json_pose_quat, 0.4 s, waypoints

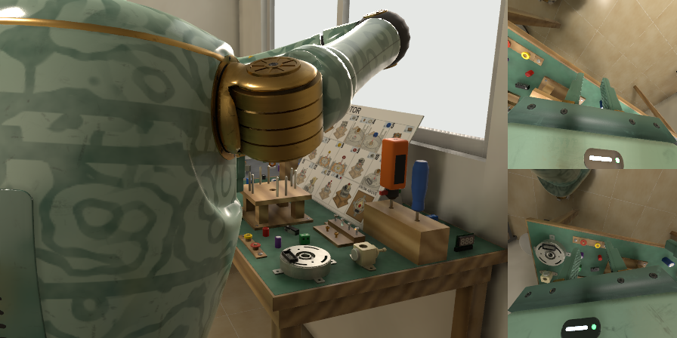R 405 -64 149, 0 0 -100, 48 88 0, 45. L 524 72 120, 0 1 -100, 48 88 1, 32. Base. Camera -390 -365 389, 93 29 -24, 29 -96 -1
{"right": {"position": [0.405, -0.064, 0.149], "rotation": [0.002, -0.246, -0.969, -0.002], "gripper": 0.045}, "left": {"position": [0.524, 0.072, 0.120], "rotation": [0.001, -0.248, -0.969, -0.005], "gripper": 0.032}, "base": [0.000, 0.000, 0.000]}

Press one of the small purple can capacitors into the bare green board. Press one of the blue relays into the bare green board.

{"right": {"position": [0.406, -0.064, 0.149], "rotation": [0.004, -0.249, -0.969, 0.001]}, "left": {"rotation": [0.000, -0.247, -0.969, -0.008]}, "base": [-0.004, -0.010, 0.006]}
